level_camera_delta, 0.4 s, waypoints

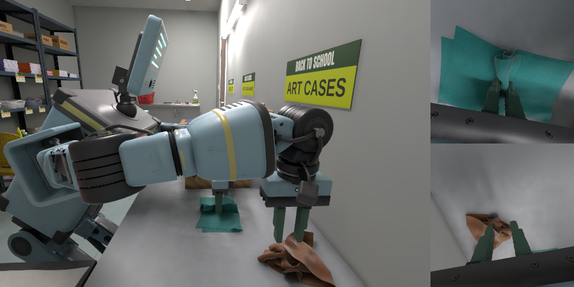R 144 265 373, 0 100 5, -100 1 -7, 29. L 17 380 668, 0 100 1, -6 -1 100, 10. Base. Camera 398, 0 23 97, 100 -2 0

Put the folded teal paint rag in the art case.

L484406522501500501495 B500500500
